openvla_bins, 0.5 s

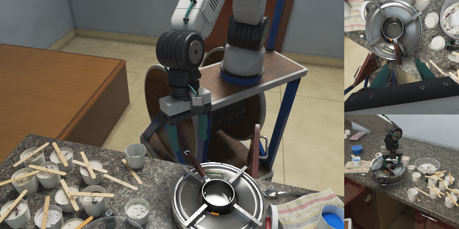R 42 62 721, 11 89 45, -87 30 -38, 70. Camera 666, 0 -78 -62

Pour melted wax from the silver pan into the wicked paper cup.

135 134 126 127 129 127 162
